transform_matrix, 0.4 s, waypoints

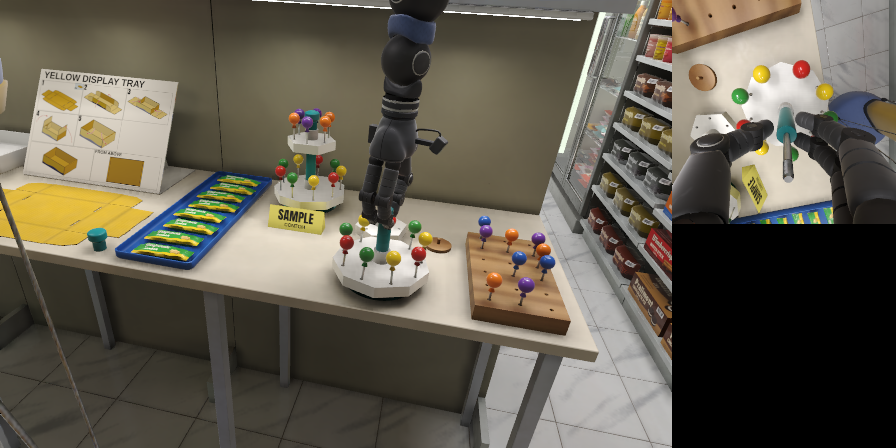R 308 -679 115, 1 0 -100, -74 68 0, 26, tips 0 -25 177, 15 24 178, -15 24 178. Base. Camera -384 -432 464, 87 -19 -46, -19 -98 5
matrix: -0.676 -0.737 0.007 0.308 -0.737 0.676 0.003 -0.679 -0.007 -0.003 -1.000 0.115; gripper: 0.026; thumb: 0.000 -0.025 0.177; index: 0.015 0.024 0.178; middle: -0.015 0.024 0.178
base: 0.000 0.000 0.000

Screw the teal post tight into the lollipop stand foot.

matrix: 0.074 -0.997 0.008 0.309 -0.997 -0.074 0.001 -0.676 0.000 -0.009 -1.000 0.115
